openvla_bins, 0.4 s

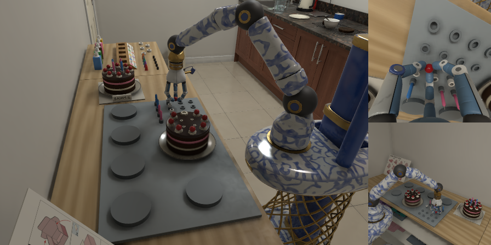R -38 -113 1249, -3 83 55, 7 55 -83, 16, tips 0 -17 145, 13 7 145, -14 8 145. Base. Camera 645, 2 -84 -55

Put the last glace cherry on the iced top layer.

137 131 62 127 149 141 2 128 128 128 128 128 128 128 128 128 128 128 128
